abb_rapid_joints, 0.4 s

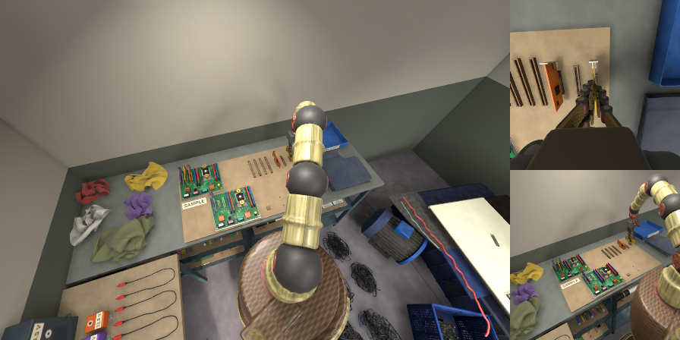R joints 49 65 6 61 0 47 -28, 537 -577 91, 0 1 -100, -36 -93 0, 2. Torso joints 412. Base. Camera 37 135 1045, 46 -37 -81, -63 -78 0
MoveAbsJ [48.8,64.7,6.5,61.2,0.4,47.5,-28.2], vmax, fine, tool0;
g_MoveTo 1.6;
Set_torso [412.2];
Set_base [0.0,0.0,0.0];

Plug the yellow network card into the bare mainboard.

MoveAbsJ [45.8,53.6,9.3,71.8,0.3,45.1,-25.2], vmax, fine, tool0;
g_MoveTo 0.0;
